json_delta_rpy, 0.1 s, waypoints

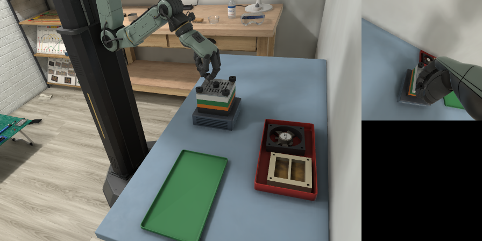R 457 -16 153, -1 1 -100, 99 -17 -1, 15, tips 19 40 148, 31 74 149, 7 73 149, -13 50 71. Camera 876 -818 623, -46 66 -60, 86 50 -12

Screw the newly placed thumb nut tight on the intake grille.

{"arm": {"position": {"x": 0.7, "y": -0.9, "z": 0.0}, "rotation": {"roll": -0.5, "pitch": -0.1, "yaw": -15.5}, "grip": 0.01, "thumb": {"thumb_x": 3.0, "thumb_y": 15.0, "thumb_z": -3.9}, "index": {"index_x": -2.0, "index_y": -8.2, "index_z": -1.9}, "middle": {"middle_x": 0.4, "middle_y": -5.1, "middle_z": -1.1}, "ring": {"ring_x": 0.0, "ring_y": 1.0, "ring_z": -3.0}}}
